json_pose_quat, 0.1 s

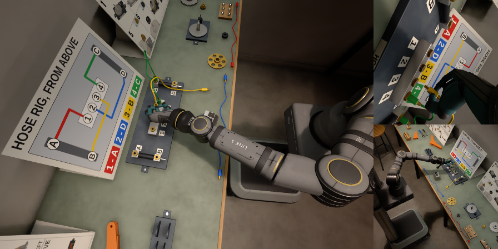R 669 -35 906, 37 -85 -38, 91 41 0, 2, tips 17 28 90, 15 47 91, 6 38 53. Base. Camera 538 267 1476, 2 -38 -92, -100 -9 1
{"arm": {"position": [0.669, -0.035, 0.906], "rotation": [0.466, 0.452, 0.697, -0.304], "gripper": 0.002, "thumb": [0.017, 0.028, 0.090], "index": [0.015, 0.047, 0.091], "middle": [0.006, 0.038, 0.053]}, "base": [0.000, 0.000, 0.000]}

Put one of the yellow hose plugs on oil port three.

{"arm": {"position": [0.669, -0.038, 0.901], "gripper": 0.000, "thumb": [0.017, 0.038, 0.085], "index": [0.018, 0.037, 0.085], "middle": [0.006, 0.037, 0.053]}}
